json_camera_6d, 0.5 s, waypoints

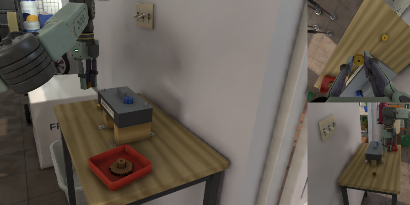R -233 -69 878, -4 92 38, 47 -32 82, 27. Camera 1214, 3 -93 -38
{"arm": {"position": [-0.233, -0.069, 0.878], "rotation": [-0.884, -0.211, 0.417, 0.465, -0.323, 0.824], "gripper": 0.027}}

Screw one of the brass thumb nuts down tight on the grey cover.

{"arm": {"position": [-0.111, -0.072, 0.816], "rotation": [-0.983, 0.040, -0.180, -0.182, -0.376, 0.909], "gripper": 0.021}}
